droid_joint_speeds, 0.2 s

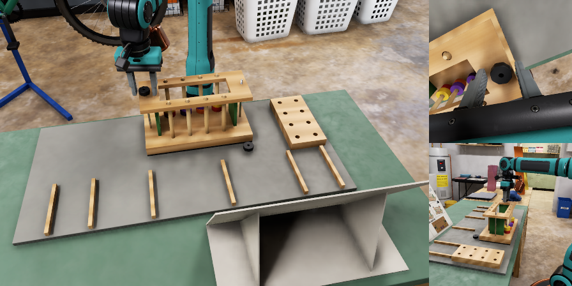R joints 17 -14 105 0 89 166, 490 -136 181, 0 -1 -100, -6 -100 1, 44. Camera 1290 28 749, -72 2 -70, 4 100 -1

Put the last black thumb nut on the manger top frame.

[-0.02, -0.03, -0.16, 0.05, 0.06, -0.18, 0.60]
